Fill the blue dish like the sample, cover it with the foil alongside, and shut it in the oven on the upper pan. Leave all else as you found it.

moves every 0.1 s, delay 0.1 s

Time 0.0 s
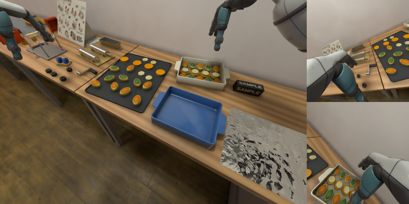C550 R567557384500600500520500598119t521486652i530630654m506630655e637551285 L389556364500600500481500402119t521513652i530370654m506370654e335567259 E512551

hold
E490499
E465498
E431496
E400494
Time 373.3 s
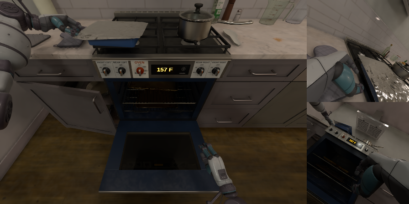C548 R570672314485557581489418556033t522531653i533584655m509585655e657599196 L404563427588546487488496401023t521472653i522412655m509446593e378571303 E500549

R492496560496498499500e491520527
R492499559497499499500e487524527
R491501559497500500500e483526528
R491502559498500500500
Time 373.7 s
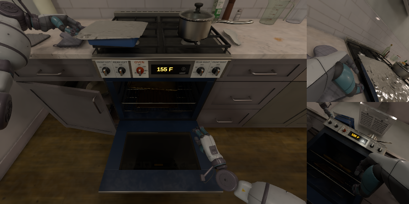C548 R566670337484561578487421560033t522531653i533584655m509585655e653607206 L404562427588546487488496401023t521472653i522412655m509446593e378570303 E500549

R491503559
R491505558
R490505558e476523537
R491505553
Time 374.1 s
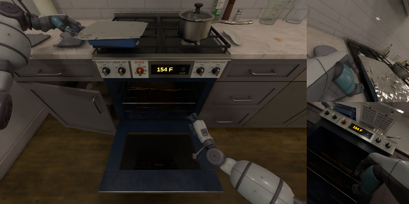C548 R563672361484562577487421560033t522531653i533584655m509585655e643619218 L404562427588547487488496401023t521472653i522412655m509446593e378571303 E500549

R493504543
R495504529
R498501514
R499500505
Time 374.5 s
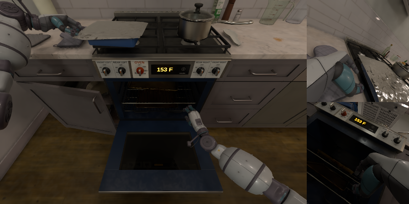C548 R560674377484562577487421561033t522531653i533584655m509585655e635625230 L404563427588546487488496401023t521472653i522412655m509446593e378571303 E500549

hold
hold
R500502511t500501501i500496500m500496500
R500505523t500503501
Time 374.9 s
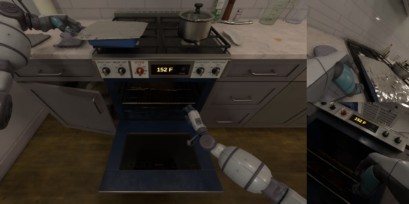C548 R560674378484562577487422561032t522531653i533584655m509584655e634626231 L404563427588546487488496401023t521472653i522412655m509446593e378571303 E500549

R499506532t500504500
R499507534i500498499m500497499e487505526
R500506533i501500500m500499500
R500505531
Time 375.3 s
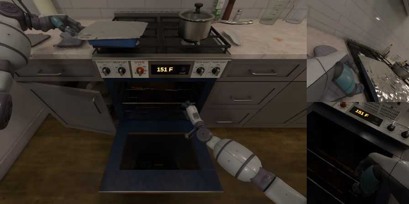C548 R560676391484562577487421560024t522535653i533580654m509580655e629628239 L404562427588546487488496401023t521472653i522412655m509446593e378570303 E500549

R499505527i500501500m500501500
R500505524
R500505521
R500504519
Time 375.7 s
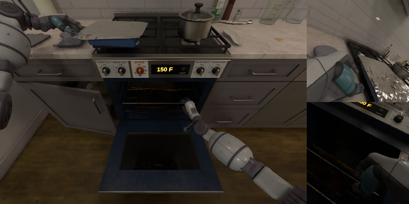C548 R560679402484562577487421561024t522536653i534580654m509580655e623630248 L404562427588546487488496401023t521472653i522412655m509446593e378570303 E500549

R500504517
R501503516
R500503510
hold
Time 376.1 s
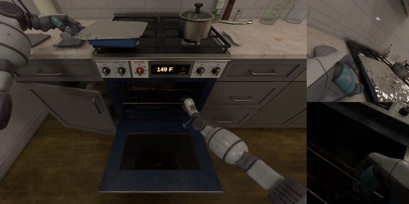C548 R560680409484562577487421561024t522536653i534581654m509580655e620630255 L404562427588546487488496401023t521472653i522412655m509446593e378570303 E500549

hold
hold
hold
R500500500500499500500
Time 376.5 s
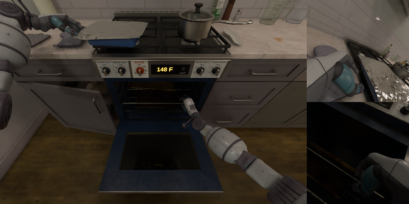C548 R560680409484562577487422561024t522536653i534581654m509580655e619630256 L404562427588546487488496401023t521472653i522412655m509446593e378570303 E500549

Rt499503500i500497500m500496500
Rt499504500i500496500m500495500
Rt500504500i500496500m500495500
Rt500504500i500496500m500495500
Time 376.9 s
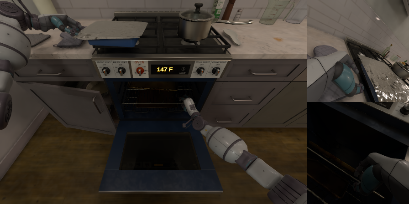C548 R560680409484562577487422561017t521539653i534577654m509576655e620629256 L404562427588546487488496401023t521472653i522412655m509446593e378570303 E500549

Rt500504500i500496500m500499500
Rt500499500i500496500
Ri500495500
Rt501507498i500498499m499495498
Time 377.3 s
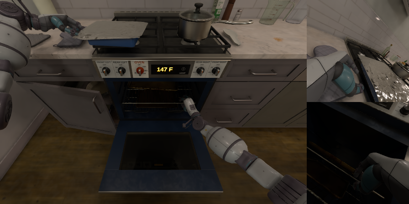C548 R560680409484562577487421560015t521539653i534574655m509576655e620629256 L404562427588546487488496401023t521472653i522412655m509446593e378571303 E500549

Rt502516496i499495498m499492497
Rt501514496i499496498
R500501497t501514496
R500501491i499495498m500492497
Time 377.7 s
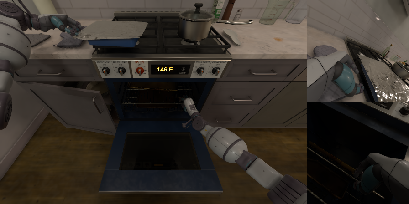C548 R559680409484562577487421560012t521541653i534573654m509575655e620629256 L404562427588546487488496401023t521472653i522412655m509446593e378571303 E500549

R500500484t501515496
R500500479i499494498m499491496
R500500475499500500500t502517495m499490496
R501500470
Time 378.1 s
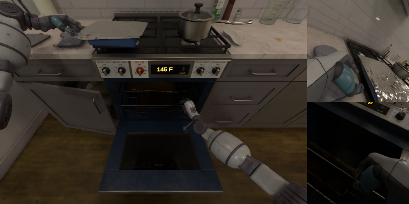C548 R559680402484561577487421560012t521541653i533572654m509575655e622630251 L404562427588546487488496401023t521472653i522412655m509446593e378570303 E500549

R501500467t502518494i499494498
R501500466
R501501466t502520493i499493497m499489495e515495476
R501500466e515494476
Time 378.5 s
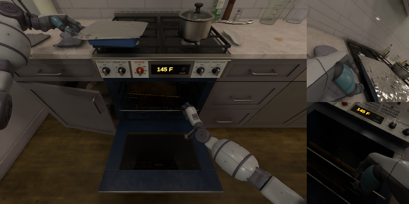C548 R560680388484561577487421560011t521542653i533572654m509575655e627630240 L404562427588546487488496401023t521472653i522412655m509446593e378570303 E500549

R501500466t502522493i499492498m499488495e514493476
R501500466e513493476
R501500466t502523492i498492497m499487494e513493477
R501500465t502524491i498491496e513493477
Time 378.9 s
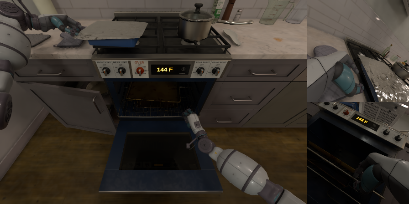C548 R560680374484561577487421560011t522542653i534571654m509574655e633628231 L404562427588546487488496401023t521472653i522412655m509446593e378571303 E500549

R501500465e513491478
R502500466t502526490m499486494e513490479
R502500467e512490479
R502500466t502528489i498490496m499485493e512490479
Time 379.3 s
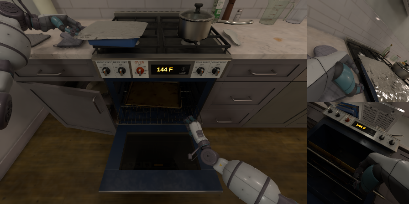C548 R560680359483561578487421560011t522542653i533571654m509574654e638624221 L404562427588546487488496401023t521472653i522412655m509446593e378570303 E500549

R502500467e512489481
R502500470e511489483
R502500478e508491488
hold
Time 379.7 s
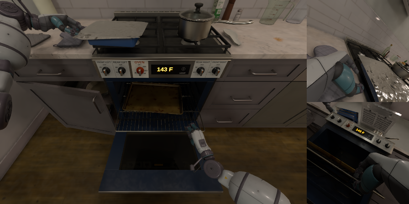C548 R560680346483561578487421559010t522542653i533571653m509574654e642620213 L404562427588546487488496401023t521472653i522412655m509446593e378571303 E500549

hold
R502500501
hold
hold
R500500500500500500500
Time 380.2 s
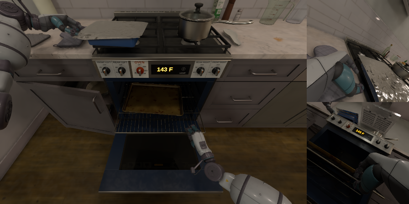C548 R560680344483561578487421559010t522542653i533571653m509574654e643620211 L404562427588546487488496401023t521472653i522412655m509446593e378570303 E500549

hold
hold
hold
R500500500500500500500
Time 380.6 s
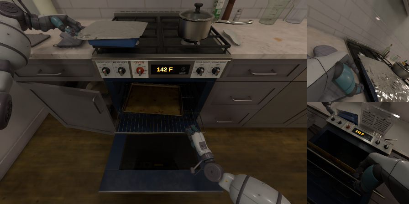C548 R560680344483560579487420558010t522542653i533571653m509574654e642620211 L404562427588546487488496401023t521472653i522412655m509446593e378570303 E500549

hold
hold
hold
Rt501519493i499494498m499489495
Rt500506499i500498500m500497499
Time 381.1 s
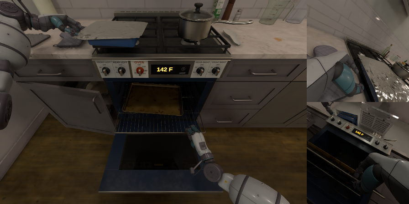C548 R560680344483558579488419557010t522543653i533571653m509574654e642620211 L404562427588546487488496401023t521472653i522412655m509446593e378570303 E500549

Rt500499500i500501500m500501500
hold
Rt500500499i500501499m500502500
Ri500501500m500502500
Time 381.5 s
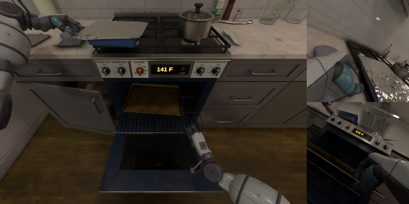C548 R560680344483559579487419558013t521540653i533572654m509574654e642620211 L404562427588546487488496401023t521472653i522412655m509446593e378571303 E500549

Rt500498500i500504500m500504500
Rt500493500i500509501m500507500
Rt500488500i500513501m500509500
Rt500491500i500509501
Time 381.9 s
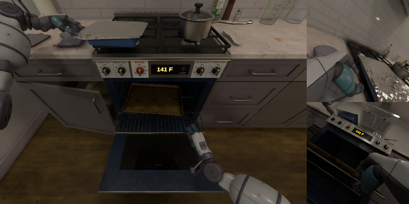C548 R560680344483559579487420558024t521536653i533579654m509581654e642620211 L404562427588546487488496401023t521472653i522412655m509446593e378571303 E500549

Rt500496500
hold
R500499499499500500500m500501500
R502498494497500500500
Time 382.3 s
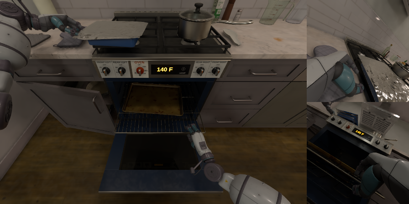C548 R560680344483560578487420558036t521529653i533586655m509586654e642620211 L404562427588546487488496401023t521472653i522412655m509446593e378570303 E500549

R504496488497500499500
R504493484
R503490483
R501480483
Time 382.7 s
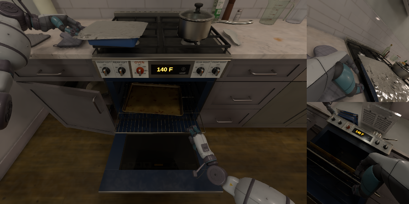C548 R561678339484562576487422561037t521529653i533586655m509586654e645617209 L404562427588546487488496401023t521472653i522412655m509446593e378571303 E500549

R498470486499501500500
R490464493497501500500e511486498
R479464503493502500500e504495508
R469475516489503499500e493510522
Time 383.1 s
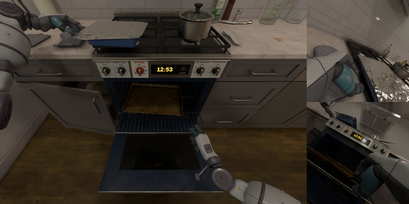C548 R558666335485565575487424563037t521529653i533586655m509586654e650611206 L404562427588546487488496401023t521472653i522412655m509446593e378571303 E500549

R461488524486504499500e483522535
R455495529484504499500e476528548
R452497530482504499500e470528557
R450498531481504498500e463528562
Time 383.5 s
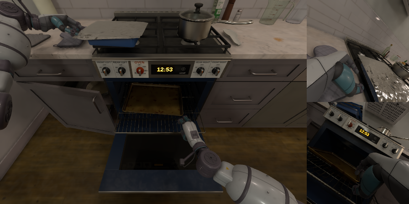C548 R539661346490581558491441580037t521529653i533586655m509586654e640621225 L404562427588546487488496401023t521472653i522412655m509446593e378570303 E500549

R450497532481504498500e456525564
R450497532481504499500e451522565
R451497532481504499500e446519564
R451498532481504498500e441515562
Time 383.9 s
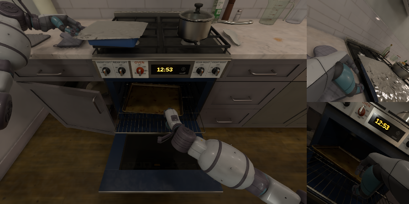C548 R522661357495592538495462592037t521529653i533586655m509586654e626629245 L404562427588547487488496401023t521472653i522412655m509446593e378570303 E500549

R451497533481504498500e437509560
R452498532482505499500e435503557
R453500531483505499500e435498552
R462507525486503499500
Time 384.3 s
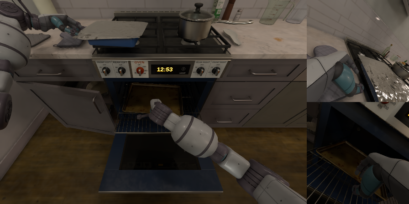C548 R501661369499599512501488599037t521529653i533586655m509586654e600633270 L404562427588546487488496401023t521472653i522412655m509446593e378570303 E500549

R474515519491502499500
R487521511496501499500
R494520506499501500500
R499518503
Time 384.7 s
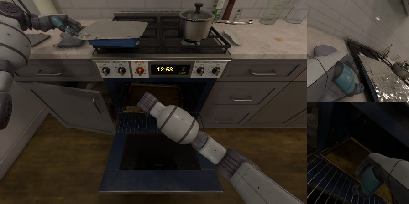C548 R491668375501600500504500600037t521529653i533586655m509586654e582633281 L404562427588546487488496401023t521472653i522412655m509446593e378571303 E500549

R500517501
R499512501
hold
hold
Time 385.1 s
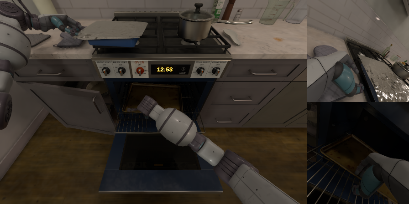C548 R491674376500600500504500600037t521529653i533586655m509586654e581634280 L404562427588546487488496401023t521472653i522412655m509446593e378570303 E500549

hold
R501500494
R502501488e508501495
R504501483500499500500
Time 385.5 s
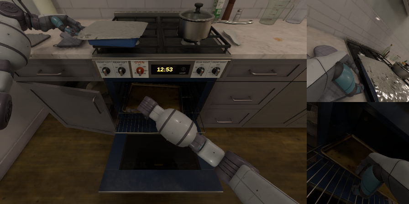C548 R491674375500600500504500600038t521529653i533587655m509587654e581635279 L404562427588546487488496401023t521472653i522412655m509446593e378570303 E500549

R506501481
R507501480500498500500
R507501479
R508501478499498500500i501498499
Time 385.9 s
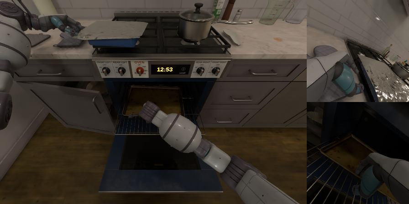C548 R494674367500600501502499600038t521529653i533587655m509587654e586636275 L404562427588546487488496401023t521472653i522412655m509446593e378571303 E500549

R508500478499497500500
R507500479m500499500e516501490
R507500479500498500500i500498500e515500490
R507500479499498500500m499499500
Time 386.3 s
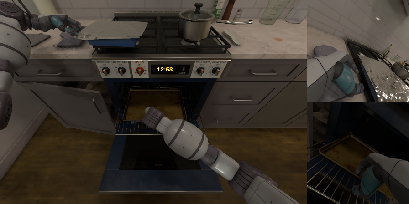C548 R497674358500600501499499600037t521529653i534587654m509587654e592637269 L404562427588546487488496401023t521472653i522412655m509446593e378570303 E500549

R508500479499498500500i499497500
R508501479500498500500
R507500480500498500500m500498500
R506495484499498500500
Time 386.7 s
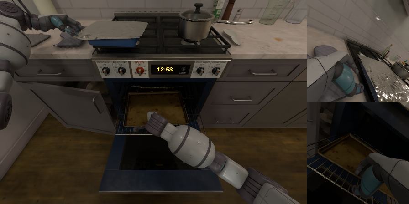C548 R500674349500600501496499600037t521529653i534586655m508587654e598637264 L404562427588546487488496401023t521472653i522412655m509446593e378570303 E500549

R504490490
R503484497i500499500m501500500e505495505
R504479501501500500500e505494508
R514473500504500500500i500501500m500501500e515492501
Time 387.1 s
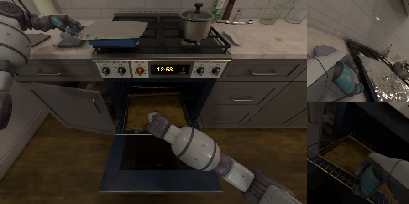C548 R502669346500600500494500600035t521529653i534584654m509586655e602637262 L404562427588546487488496401023t521472653i522412655m509446593e378571303 E500549

R527472495507501500500i500502500e527490491
R538472491510501500500
R544473489512501500500
R547473488513502500500
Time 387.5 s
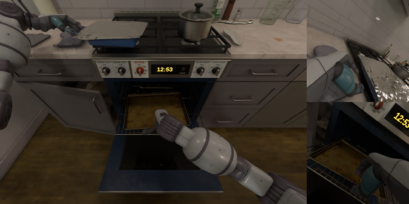C548 R514657344500599512495488599037t521529653i534586654m509586655e612633259 L404562427588546487488496401023t521472653i522412655m509446593e378570303 E500549

R547473488513502500500e549477468
R546474488512502500500e549472469
R544475488512502500500e546470468
R537479490510501500500
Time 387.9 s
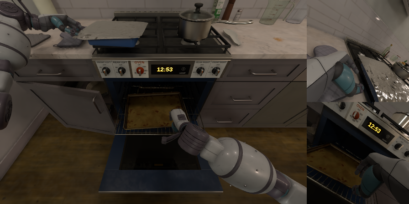C548 R533645339500595530498470595037t521529653i534586654m509586655e632623246 L404562427588546487488496401023t521472653i522412655m509446593e378571303 E500549

R528485493508501500500
R516492497
hold
hold
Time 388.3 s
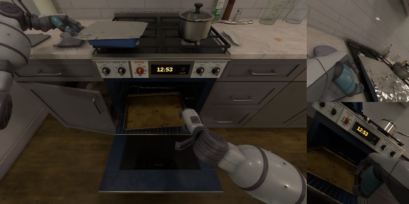C548 R542639337499592539499461592037t521529653i534586654m509586655e644615237 L404562427588546487488496401023t521472653i522412655m509446593e378571303 E500549

hold
hold
Rt500496502i499506502m500495497
Rt500483503i496521503m498480483
Rt500470501i492532501m498472464
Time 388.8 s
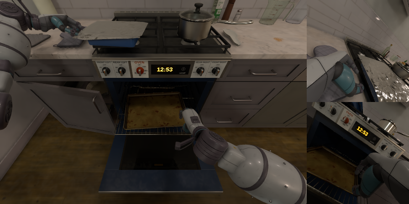C548 R542640337500592539499461592043t521523655i532595657m508577648e644615237 L404562427588546487488496401023t521472653i522412655m509446593e378571303 E500549

Rt500466498i493532497m500478453
Rt501474496i493521495m501490461
Ri495510497m501497482
Rm501498492
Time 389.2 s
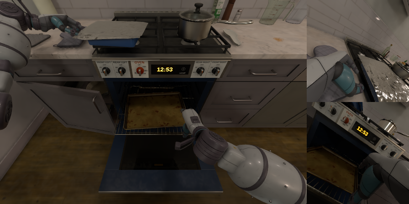C548 R542640337500592539499461592082t521489653i524627654m508555599e644615237 L404562427588546487488496401023t521472653i522412655m509446593e378571303 E500549

Rm500499495
hold
Ri500502499
hold
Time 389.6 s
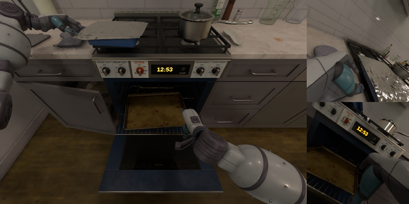C548 R542640337500592539499461592084t522486652i522627654m508554593e644615237 L404562427588546487488496401023t521472653i522412655m509446593e378571303 E500549

hold
hold
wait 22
R499490503500500504500t500508501i500497500
R498479506500500509500t500511501i500493500
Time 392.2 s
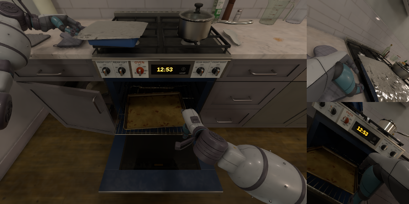C548 R542639337499592538499462592082t522487652i522624654m508554593e644615237 L404562427588546487488496401023t521472653i522412655m509446593e378571303 E500549

R497468509499499514500t499512501i499492500e510486506
R496462511498499517500t499511500i499493499e512482508
R496458512498499519500t500511500i500492499e511482508
R495457512497499519500t500511500i500491500e509485508
